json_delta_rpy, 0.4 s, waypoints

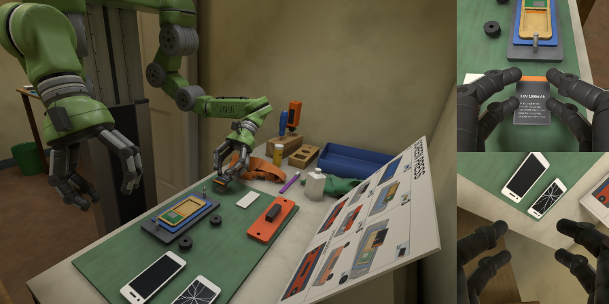R 526 -324 212, 47 5 -88, 59 73 35, 49, tips 18 -33 146, 18 32 147, -18 32 147, -18 -33 147. L 453 51 74, 6 -76 -65, -100 -8 0, 24, tips 18 20 146, 18 -19 147, -18 -23 147, -18 23 147. Base. Camera 875 -461 430, -57 71 -40, 77 64 4

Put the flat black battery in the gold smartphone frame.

{"right": {"position": {"x": 0.0, "y": -0.1, "z": 0.3}, "thumb": {"thumb_x": 0.0, "thumb_y": -0.2, "thumb_z": 0.0}, "index": {"index_x": 0.0, "index_y": 0.3, "index_z": 0.0}, "middle": {"middle_x": 0.0, "middle_y": 0.3, "middle_z": 0.0}, "ring": {"ring_x": 0.0, "ring_y": -0.3, "ring_z": 0.1}}, "left": {"position": {"x": 3.4, "y": -60.0, "z": 38.5}, "rotation": {"roll": 0.0, "pitch": 0.1, "yaw": -0.1}, "grip": 0.20, "thumb": {"thumb_x": 0.0, "thumb_y": 0.4, "thumb_z": 0.1}, "index": {"index_x": 0.0, "index_y": -1.0, "index_z": 0.2}, "middle": {"middle_x": 0.0, "middle_y": 5.0, "middle_z": -0.9}, "ring": {"ring_x": 0.0, "ring_y": -5.0, "ring_z": -0.9}}, "base": {"forward": 0.0, "left": 0.1, "turn_left": 0.0}}
